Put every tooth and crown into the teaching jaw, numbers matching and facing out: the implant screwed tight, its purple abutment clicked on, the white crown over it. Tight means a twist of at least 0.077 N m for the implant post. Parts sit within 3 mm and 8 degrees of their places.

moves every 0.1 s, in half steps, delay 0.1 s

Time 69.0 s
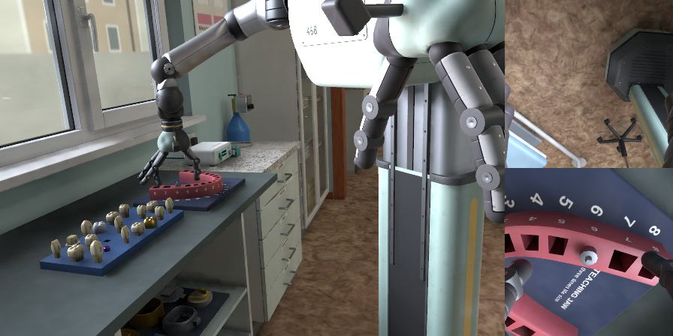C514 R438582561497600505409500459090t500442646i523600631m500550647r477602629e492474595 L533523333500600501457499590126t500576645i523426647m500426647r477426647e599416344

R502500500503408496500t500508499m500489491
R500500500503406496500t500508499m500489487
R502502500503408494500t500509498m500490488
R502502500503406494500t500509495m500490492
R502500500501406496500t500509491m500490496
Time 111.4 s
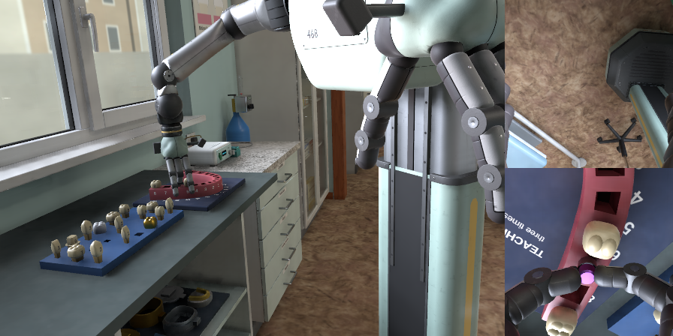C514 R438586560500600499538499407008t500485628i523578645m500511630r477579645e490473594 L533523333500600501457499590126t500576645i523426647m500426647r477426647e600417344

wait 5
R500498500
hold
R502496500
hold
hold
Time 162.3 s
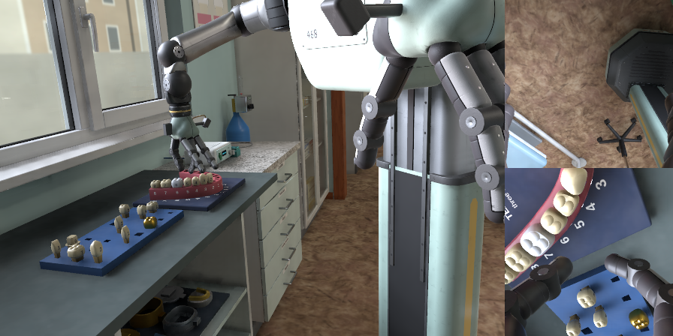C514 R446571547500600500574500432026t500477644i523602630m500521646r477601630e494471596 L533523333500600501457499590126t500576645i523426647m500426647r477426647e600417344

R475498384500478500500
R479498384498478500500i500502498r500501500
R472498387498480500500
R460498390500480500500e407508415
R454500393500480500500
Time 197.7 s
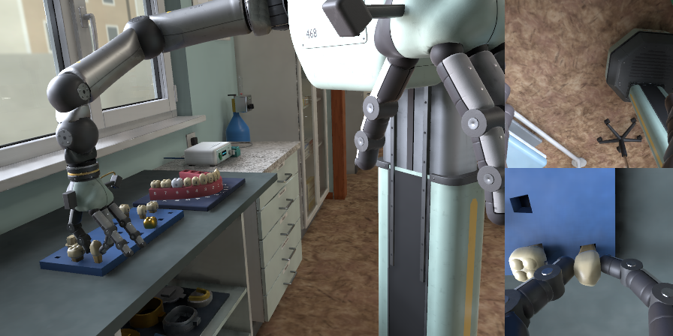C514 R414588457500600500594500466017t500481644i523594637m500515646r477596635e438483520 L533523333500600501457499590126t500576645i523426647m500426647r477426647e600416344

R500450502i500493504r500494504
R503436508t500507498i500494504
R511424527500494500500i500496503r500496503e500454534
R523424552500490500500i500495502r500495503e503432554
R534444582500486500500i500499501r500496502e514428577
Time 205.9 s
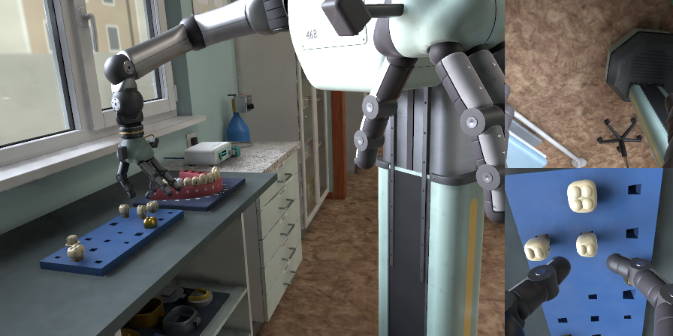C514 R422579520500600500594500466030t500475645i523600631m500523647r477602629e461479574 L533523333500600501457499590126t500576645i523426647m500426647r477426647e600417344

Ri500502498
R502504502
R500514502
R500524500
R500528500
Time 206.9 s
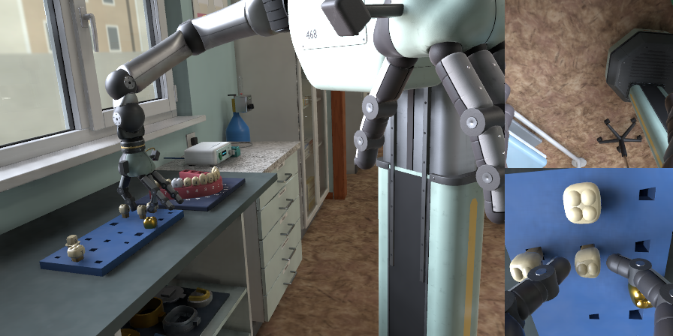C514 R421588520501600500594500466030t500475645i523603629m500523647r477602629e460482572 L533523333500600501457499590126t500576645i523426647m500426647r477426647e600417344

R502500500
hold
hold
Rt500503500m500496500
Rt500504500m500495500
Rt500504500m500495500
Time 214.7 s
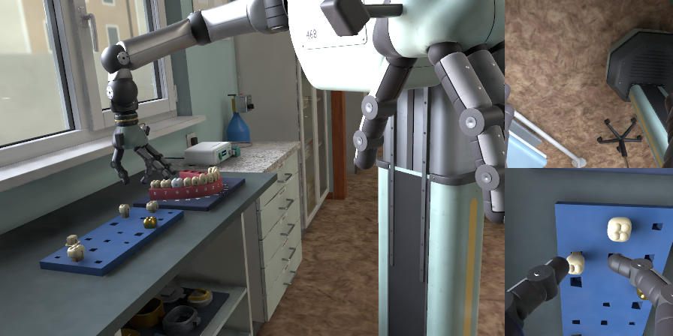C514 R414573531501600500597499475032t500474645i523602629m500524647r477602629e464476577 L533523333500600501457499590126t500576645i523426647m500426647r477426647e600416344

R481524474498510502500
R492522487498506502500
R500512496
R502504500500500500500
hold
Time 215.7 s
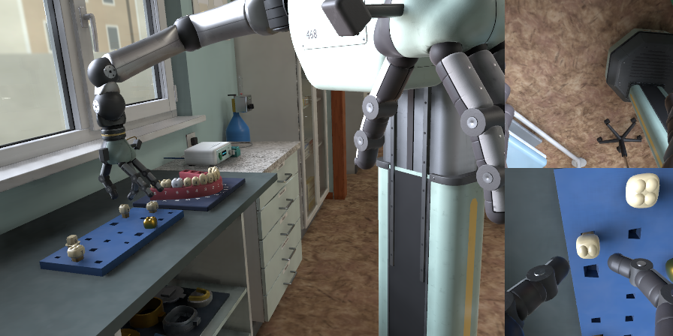C514 R409581524500600500594500466032t500474645i523602629m500524647r477602629e458479570 L533523333500600501457499590126t500576645i523426647m500426647r477426647e600416344

R502530500
R502526500
R502520500
R502514502
hold
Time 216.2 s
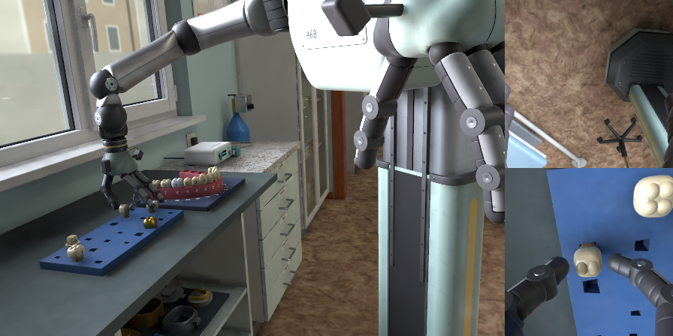C514 R409588524500600500594500466032t500474645i523602629m500524647r477602629e457482568 L533523333500600501457499590126t500576645i523426647m500426647r477426647e600416344

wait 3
Rt500501500m500498500
Rt500504500m500495500
Rm500495500
Rt500504500m500495500
Rt500504500m500496500
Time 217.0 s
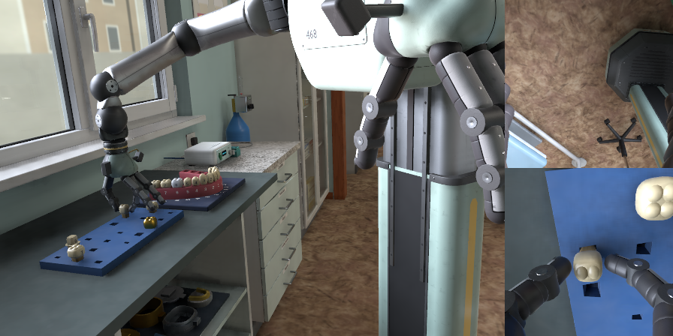C514 R409589524500600500594500466026t500477645i523602629m500520647r477602629e457482568 L533523333500600501457499590126t500576645i523426647m500426647r477426647e600416344

Rt500504500
Rt500502499i500499501m500495498r500499501
Rt500505498i500495504m500490496r500496503
Rt500507497i500494505m500486494r500494505
R502488500i500494505m500488496r500494505
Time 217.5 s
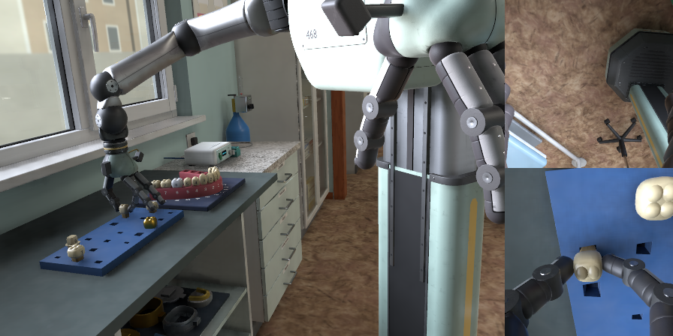C514 R409589524500600500594500466020t500479645i523601630m500517646r477601630e457482568 L533523333500600501457499590126t500576645i523426647m500426647r477426647e600416344

R502474500t500508498i500494505m500488496r500494505
R502456500i500494505r500494505
R504442501i500493505r500493504
R512430513500492500500i500493504r500493504
R522426530500482500500i500494504r500493504
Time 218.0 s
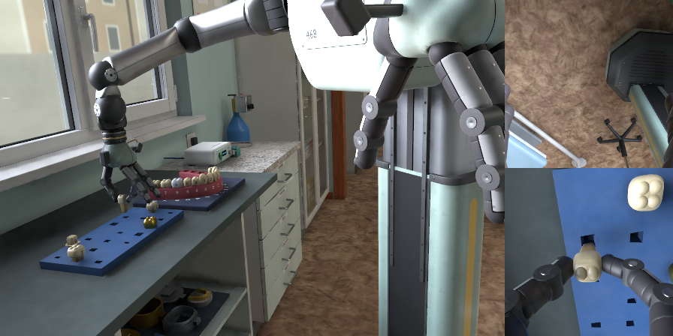C514 R409580524500600500594500466019t500480645i523592638m500517646r477592638e458480571 L533523333500600501457499590126t500576645i523426647m500426647r477426647e600416344

R539440556502472500500i500494504r500493504
R556460578502464498500i500494503r500493504
R566480591500458498500i500497501r500493503
R568492594500454498500i500499500r500494503
R568498592500450498500i500497501
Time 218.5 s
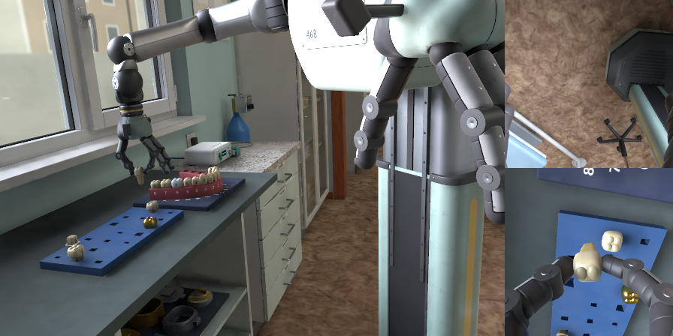C514 R420567540500600500600500494019t500480645i523582643m500517646r477581643e474474585 L533523333500600501457499590126t500576645i523426647m500426647r477426647e600416344

R568500592500446500500
R568500592502446500500i500495502e592492541 Le500500498
R568498592502448498500e589490535
R566498591500450498500e586478528
R568498594502452498500e585468522
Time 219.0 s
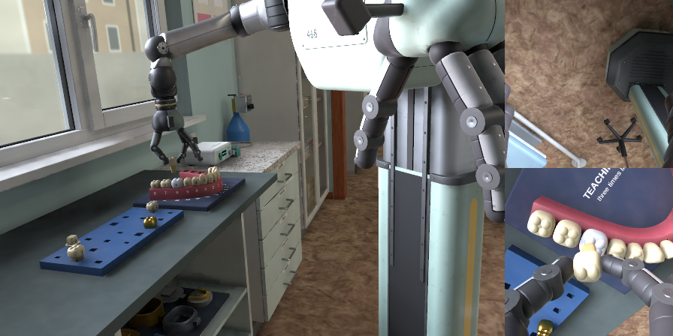C514 R438567565501600500591499541019t500480645i523578645m500517646r477577645e498471597 L533523333500600501457499590126t500576645i523426647m500426647r477426647e600417344

R563498587502460500500
R554498576502468500500
R544500561500476500500
R536502550500482500500
R529502537500488500500e532496502
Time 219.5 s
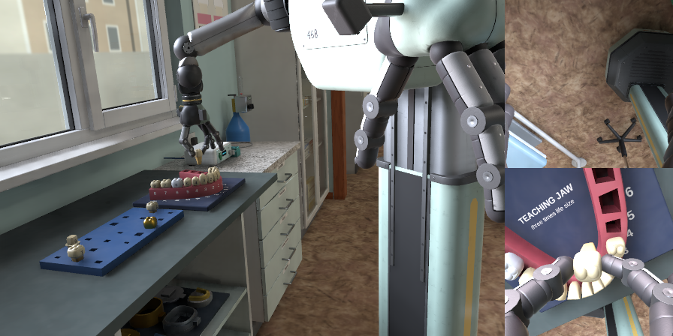C514 R453567587501600501572499569019t500480645i523578645m500517646r477577645e517463600 L533523333500600501457499590126t500576645i523426647m500426647r477426647e600417344

R519500524500494500500
R511500511
hold
R502498500
hold
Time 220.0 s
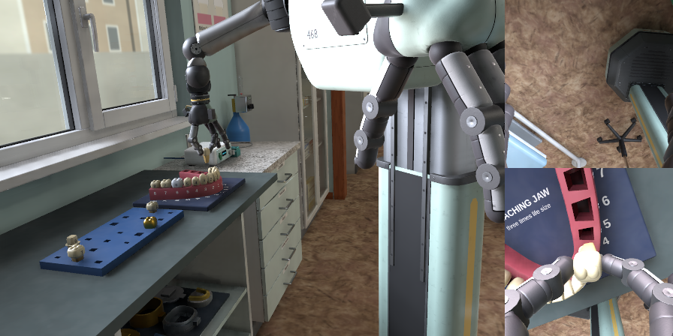C514 R457568593501600501568499573019t500480645i523578645m500517646r477577645e522463601 L533523333500600501457499590126t500576645i523426647m500426647r477426647e599417344

R502500500
R502506500
R500514500
R500524500498500502500
R502534500
R502536500
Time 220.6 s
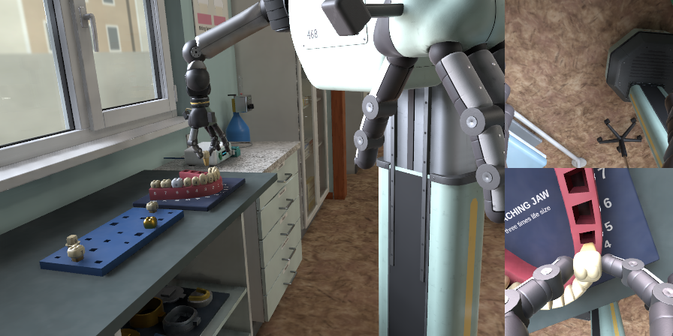C514 R457571593501600500568499573019t500480645i523578645m500517646r477577645e520463601 L533523333500600501457499590126t500576645i523426647m500426647r477426647e600417344

R502538500
R502536500
R502532500
R502524500e494512501
R502514500
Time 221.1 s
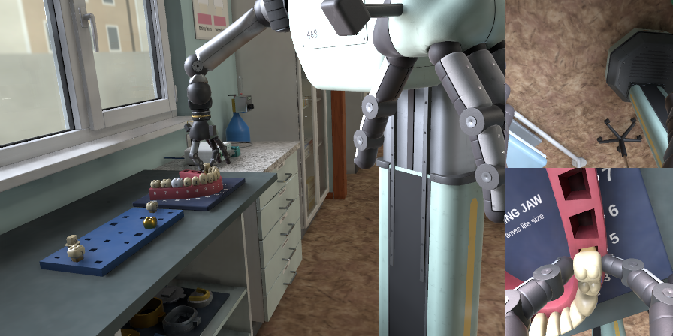C514 R457582593500600500568500573019t500480645i523578645m500517646r477577645e516465600 L533523333500600501457499590126t500576645i523426647m500426647r477426647e600417344

R502506500
hold
hold
hold
Rt500504499m500494499
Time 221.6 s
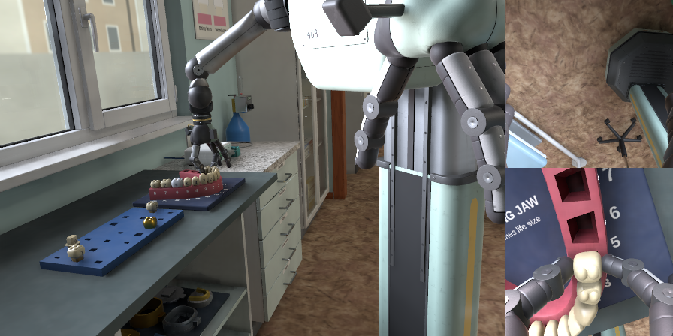C514 R457584592500600500568500573019t500480645i523578645m500517646r477577645e515466600 L533523333500600501457499590126t500576645i523426647m500426647r477426647e599417344

R502498500t500499500m500499500
Rm500501500
Rt500499500
Rt500499500m500501499
R502498500t500499500
R502496500t500495500m500504500
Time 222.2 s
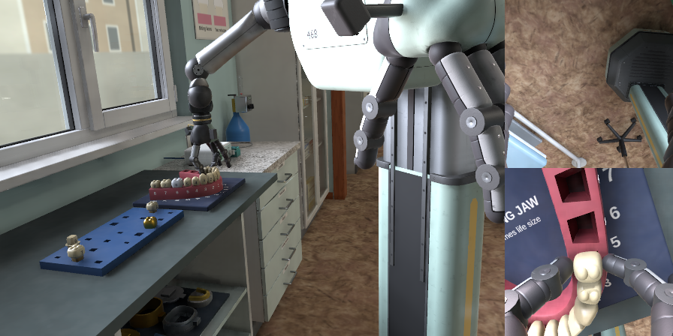C514 R457584592500600500568500573023t500478645i523578645m500519646r477577645e515466600 L533523333500600501457499590126t500576645i523426647m500426647r477426647e599417344

R502490500t500496500
R502478502t500497500i500506497m500504500r500506497
R502466498t500499500i500513493r500515492
R491458479500504500500i500514492r500517491
R476458457500510500500i500513492r500516490
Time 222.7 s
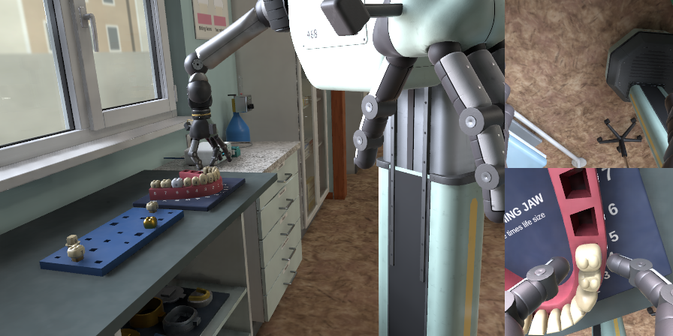C514 R456578592500600500568500573031t500474645i523586641m500523646r477587641e517465601 L533523334500600501457499590126t500576645i523426647m500426647r477426647e599417344

R461472428500514500500i500511493r500511491
R448486408500520500500i500509494e439520494
R441494397500526500500i500507495r500504496e424528489
R440498395500528500500r500502498
R442498392500532500500i500502498
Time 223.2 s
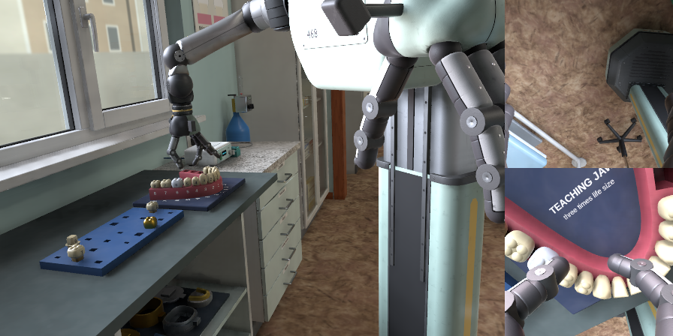C514 R444573570500600500580500560031t500474645i523601631m500523646r477597634e506468599 L533523333500600501457499590126t500576645i523426647m500426647r477426647e599416344

R442498390498534500500i500502498
R442498394498536500500r500503498
R442498394500536500500i500503497
R440498393500538502500r500504497
R440498393500538502500r500505496
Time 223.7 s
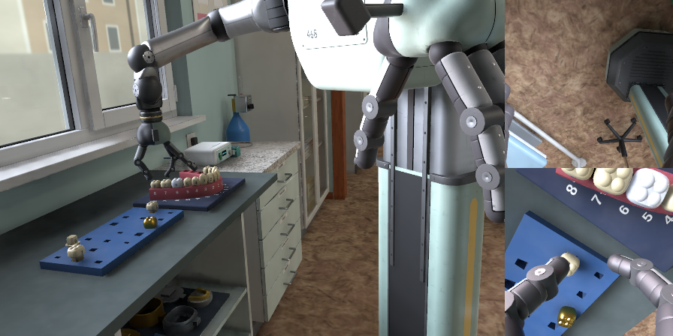C514 R428573541501600500595499531031t500474645i523600631m500523646r477598633e479474589 L533523333500600501457499590126t500576645i523426647m500426647r477426647e600417344

R440498393500538500500e410512425
R445498396500536500500e415508418
R442498394498536502500
R442500392498536500500
R442500394500532500500e435500399
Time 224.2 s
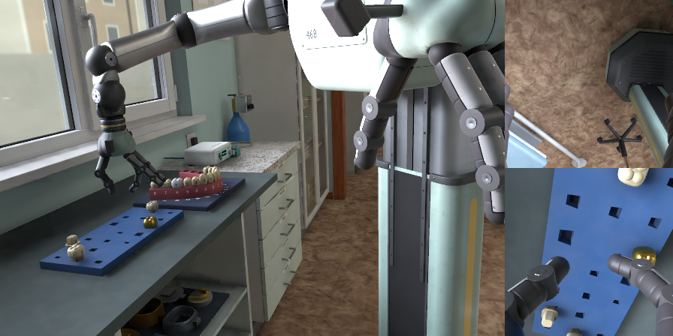C514 R411573512500600500600500496031t500474645i523600631m500523646r477602629e456477568 L533523333500600501457499590126t500576645i523426647m500426647r477426647e600417344

R443500396500530502500e438494391
R445502400500526502500e448494390
R453508411500522500500e461490394
R461510426498516500500e470488407
R469512443498512502500e481500426
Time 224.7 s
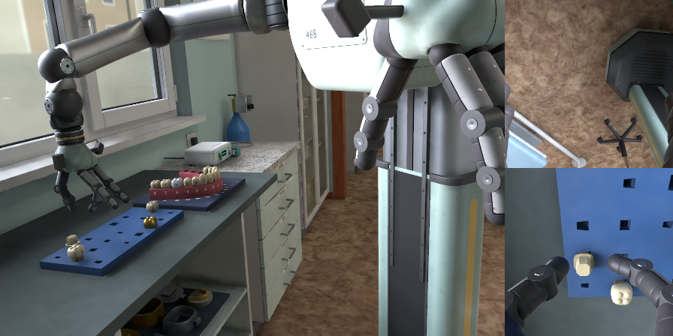C514 R396575485501600500596499471031t500474645i523600631m500523646r477603629e441476539 L533523333500600501457499590126t500576645i523426647m500426647r477426647e600417344

R482518466500508502500e492510449
R492520483500504502500
R497512494
hold
R500498502
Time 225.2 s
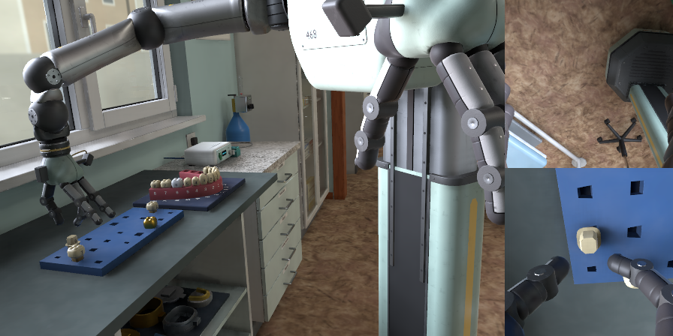C514 R392579478500600500594500466031t500474645i523600631m500523646r477603629e438477528 L533523333500600501457499590126t500576645i523426647m500426647r477426647e600417345

hold
Rt500502500i500502498m500499500
R502506502m500497500
R502514504t500505498i500500499m500492498r500497502
R502524504t500501500i500503497m500501500r500500499
R502530502m500501501r500501499
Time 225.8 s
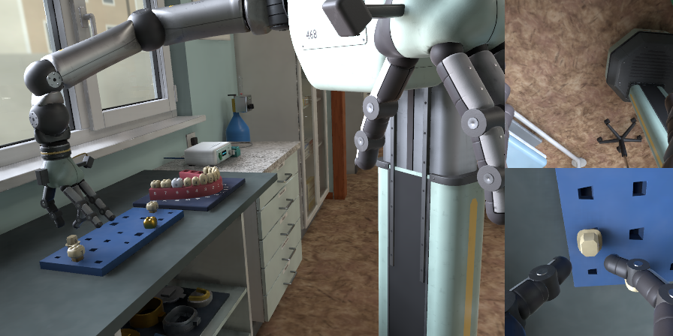C514 R392581478500600500594500466024t500477644i523598633m500519645r477601631e438478527 L533523333500600501457499590126t500576645i523426647m500426647r477426647e600417345

R502532502i500504496
R502528502m500501501
R502522502i500504496
R502514502i500504496
R502506502
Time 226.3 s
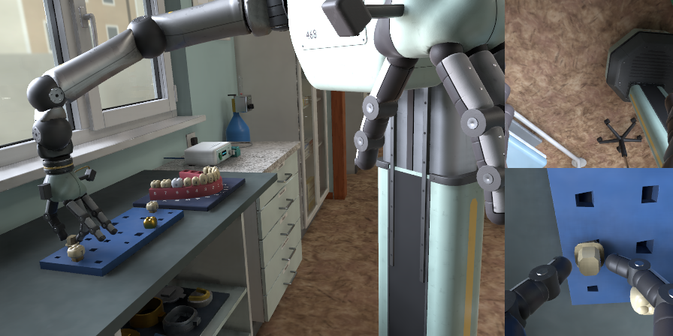C514 R392589478500600500594500466028t500476645i523598633m500522647r477603629e438483525 L533523333500600501457499590126t500576645i523426647m500426647r477426647e600417345

hold
Ri500504496
Ri500506494
hold
hold
Ri500504496
R502498504
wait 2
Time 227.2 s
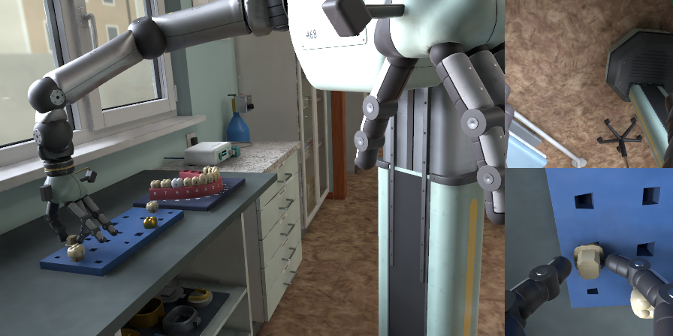C514 R392589478500600500594500466028t500476645i523599633m500522647r477603629e438483525 L533523333500600501457499590126t500576645i523426647m500426647r477426647e600417345

hold
Rt500503500i500504496m500496500
Rt500505500m500494500
hold
Rt500504500m500494500
Rt500504500
Rt500501500m500497499
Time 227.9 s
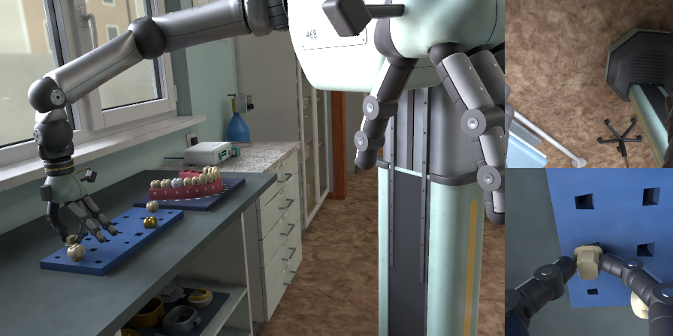C514 R392589478500600500594500466018t500481645i523598633m500516647r477603629e438483525 L533523333500600501457499590126t500576645i523426647m500426647r477426647e600417345

Rt500504499i500503497m500493497r500498502
Rt500506498i500499500m500488495r500494505
R500492502t500508497i500496503m500487495
R500478502t500509497i500496503r500494505
R502460500i500497502r500494505
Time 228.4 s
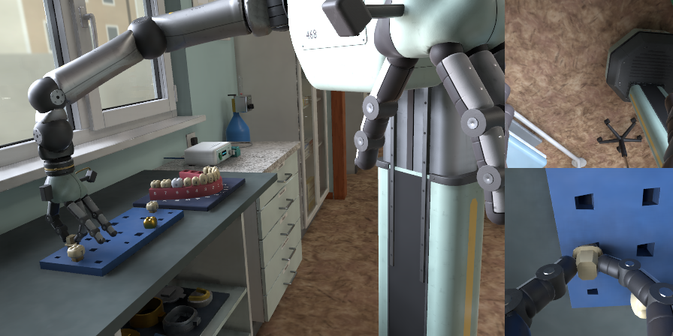C514 R392589478500600500594500467014t500482645i523594636m500514646r477598633e438483526 L533523333500600501457499590126t500576645i523426647m500426647r477426647e600417345

R502444502i500498501r500494505
R508430513500496498500r500493505
R518422532500490498500
R530432561500482500500e515444569
R543456589500478500500i500504498r500496502e527454589
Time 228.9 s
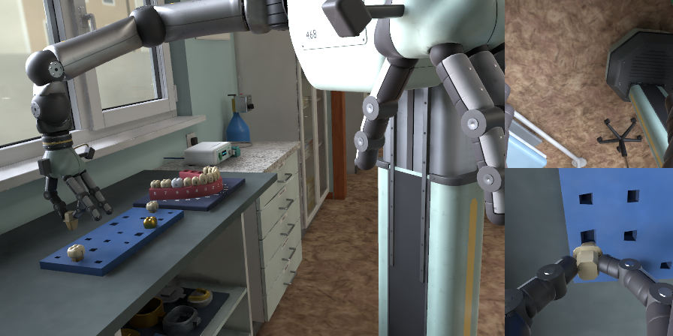C514 R394573481500600500595500470014t500482645i523585642m500514646r477590639e439475533 L533523333500600501457499590126t500576645i523426647m500426647r477426647e600417345

R554478606500474498500e537474606
R556494612500470498500r500496502e547494605
R554498610500466500500r500495502e555498600
R556498608500464500500e560498591
R556498608502462498500i500499500r500495502e563504585
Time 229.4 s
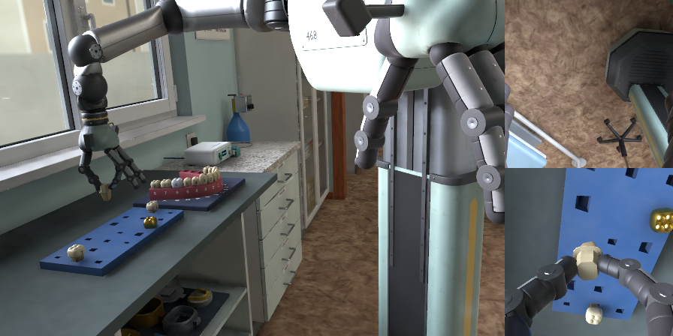C514 R407568508500600500600500495014t500483645i523589640m500514646r477584642e451468561 L533523334500600501457499590126t500576645i523426647m500426647r477426647e600417345

R556500610502462498500r500496502
R556502610500462498500i500498501
R556498612500460500500i500495503
R556498612502460500500
R554498610502460500500
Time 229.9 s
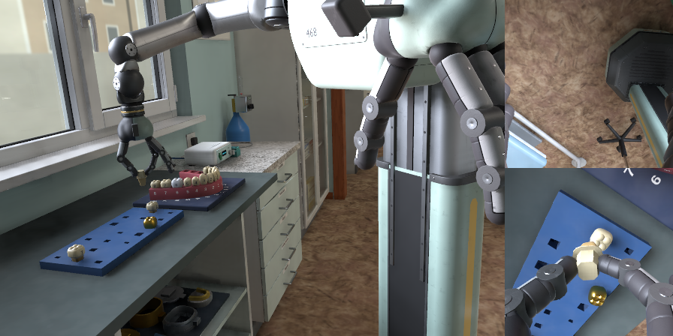C514 R421568538501600500595499531014t500483645i523586641m500514646r477578645e472471584 L533523333500600501457499590126t500576645i523426647m500426647r477426647e600416344

R556498608500462500500
R556500608502464500500
R556500608502464500500e585494534
R558498610502466498500e580468526 Le498500502
R554496606502470500500e568450516
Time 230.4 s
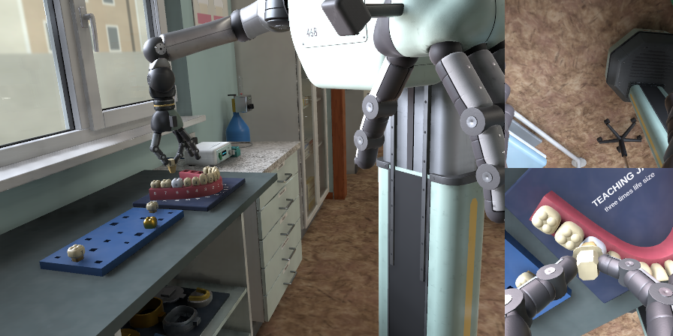C514 R436568567501600500578499562014t500483645i523582644m500514646r477578645e498474597 L533523333500600501457499590126t500576645i523426647m500426647r477426647e600416344

R549496601502474500500e558454511
R543498585502480500500
R537500570500486500500
R529502555500490500500
R521500538502494500500
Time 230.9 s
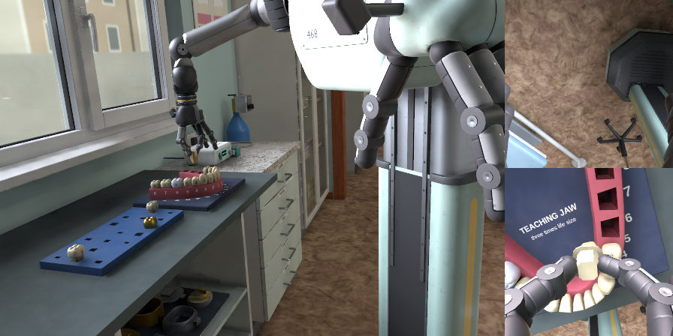C514 R448568592501600501563499578014t500483645i523582644m500514646r477578645e513464600 L533523333500600501457499590126t500576645i523426647m500426647r477426647e599416344

R513500521500496500500
R507500507
hold
hold
hold
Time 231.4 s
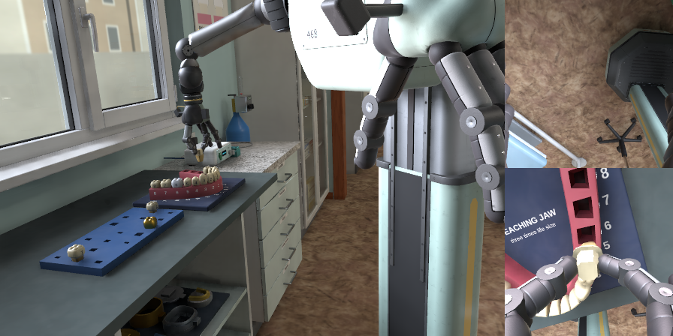C514 R451568598501600501560499580014t500483645i523582644m500514646r477578645e516463600 L533523333500600501457499590126t500576645i523426647m500426647r477426647e599416344

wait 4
R502506498
R502514498500500502500
R504524498
R504532498
R502536500
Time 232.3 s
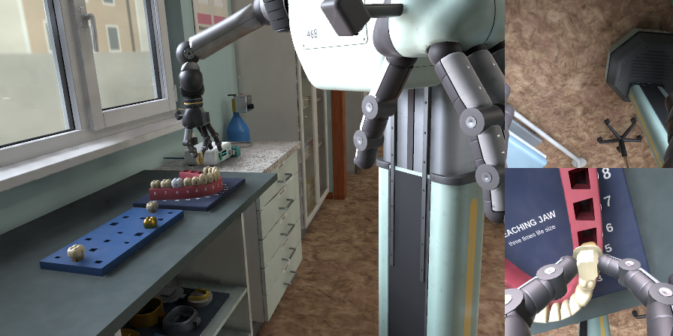C514 R451572597500600501560499580014t500483645i523582644m500514646r477578645e515463600 L533523333500600501457499590126t500576645i523426647m500426647r477426647e599416344

R502538500e488514500
R502534500
R502530500
R502524500
R502516500
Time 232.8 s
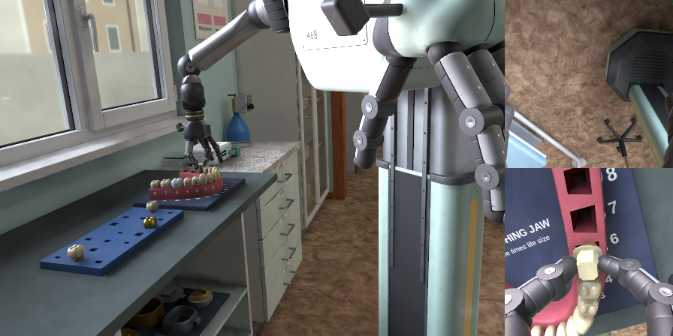C514 R451581597500600501560499580014t500483645i523582644m500514646r477578645e511466600 L533523334500600501457499590126t500576645i523426647m500426647r477426647e599417345

hold
hold
Rt500506498m500491497
R502498502t500502499m500497499
Rt500499500m500500499
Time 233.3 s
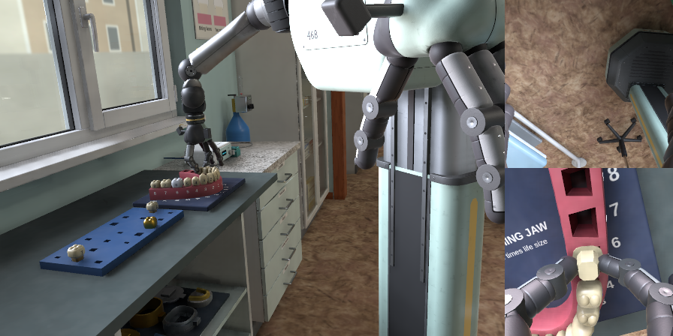C514 R451584597500600501560499580014t500483644i523582644m500514647r477578645e510467600 L533523333500600501457499590126t500576645i523426647m500426647r477426647e599417345

R502498500m500501500
Rt500499500
Rt500499500m500501500
R502496500t500497500m500502500
R502490500t500493500i500507496m500508500r500508496
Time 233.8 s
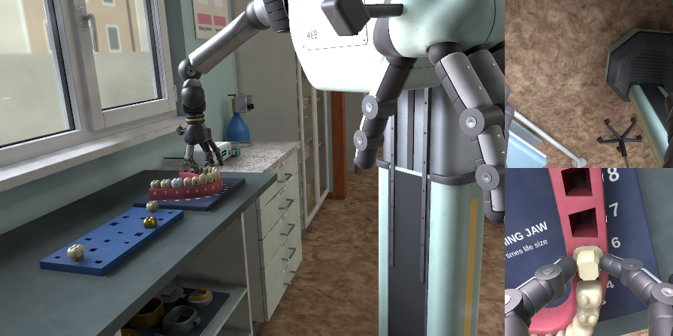C514 R451583597500600501560499580018t500481645i523582644m500516647r477578645e510466600 L533523333500600501457499590126t500576645i523426647m500426647r477426647e599417345

R502478500t500491500i500511493m500510500r500516491
R501466496t500493500i500511493m500508500r500516490
R495462472500506500500i500510493r500514490
R483464448500510500500i500509493r500511492
R472474421500514500500r500507495e471514496
